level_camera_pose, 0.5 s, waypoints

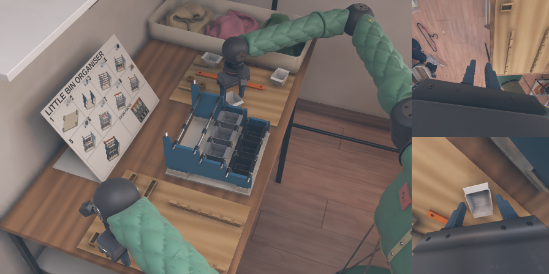R 92 1056 1194, 0 100 0, -85 0 -52, 68. L -170 879 468, 0 100 0, 60 1 80, 22. Camera 1105, 0 73 69, 100 0 0
R523764549500600500415500448068 L457720367500600500560501580022

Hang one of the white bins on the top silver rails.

R523767549500600500415500448048 L458720367500600500560501580022
